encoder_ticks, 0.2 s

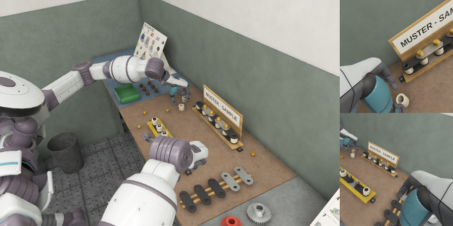R joints 148 83 -93 120 -82 65 -150, 635 -334 1024, -6 25 -97, 97 26 0, 54, tips 22 7 153, 21 108 155, 9 54 93. L joints 122 49 -79 99 59 -74 52, 869 220 906, 1 1 -100, -100 0 -1, 23, tips 21 -28 153, 22 -88 155, 9 -54 92. Torso joints 275. Base. Camera 391 -887 1693, 28 77 -58, 91 -41 -10
3733,2988,988,3418,1118,2785,337,54,22,7,153,21,108,155,9,54,93,3436,2604,1153,3172,2723,1201,2635,23,21,-28,153,22,-88,155,9,-54,92,275,0,0,2048

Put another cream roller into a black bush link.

3733,2988,988,3417,1118,2785,337,53,22,7,153,21,108,155,9,55,93,3426,2606,1154,3174,2715,1208,2645,23,21,-27,153,22,-88,155,9,-54,93,275,0,0,2048
